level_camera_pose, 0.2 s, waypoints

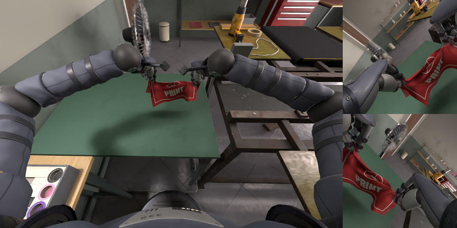R 106 366 474, 0 98 20, -19 -19 96, 0, tips 18 33 124, 22 48 125, 7 48 126, -12 47 122, -28 49 109. L -86 352 475, 0 98 20, -19 20 -96, 0, tips 16 -41 125, 22 -53 126, 4 -49 125, -12 -47 122, -27 -49 110. Base. Head 0 52. Camera 557, 0 79 62, 100 0 0
R526591368500598520481481596000t500500500i500500500m500500500r500500500l500500500 L479588369500598520481520404000t500500500i500500500m500500500r500500500l500500500 B500500500 E500500

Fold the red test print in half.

R526595373500598521483480596000t502535483i496480490m498489494 L477589373500598520483520404000t504462479i496524489m501509494 E499500
